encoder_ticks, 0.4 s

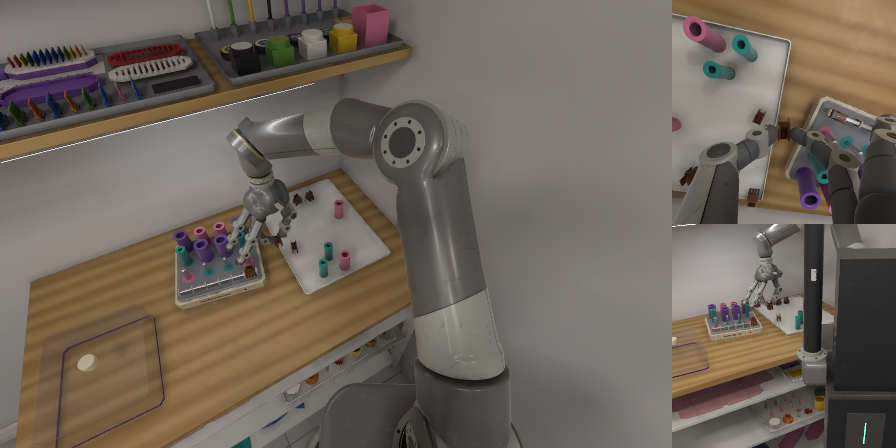R joints -5 47 45 84 -55 82 -97, 547 338 123, -10 -5 -99, -63 77 2, 14, tips 0 -20 176, 30 119 162, 0 18 178, -30 121 160. Torso joints 712. Base. Camera 18 159 778, 66 2 -75, 3 -100 0
1988,2579,2564,3008,1417,2984,945,14,0,-20,176,30,119,162,0,18,178,-30,121,160,712,0,0,2048

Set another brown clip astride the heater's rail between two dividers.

1931,2589,2614,3018,1338,3013,674,11,0,-19,175,30,122,159,0,16,178,-30,119,162,712,0,0,2048
